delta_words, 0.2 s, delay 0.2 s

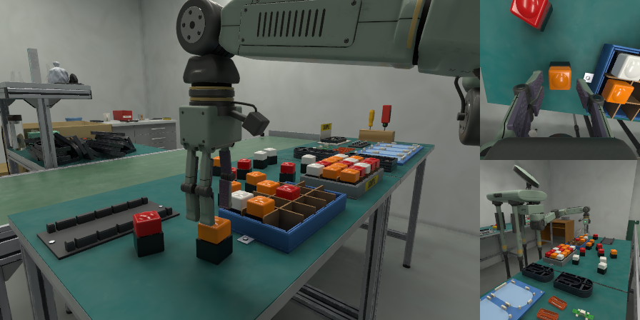R -40 153 394, 0 100 0, 52 0 86, 52. Base. Camera 241, 0 21 98, 100 0 0

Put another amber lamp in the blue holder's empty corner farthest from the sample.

R down 4 tipaway 0 B500500500
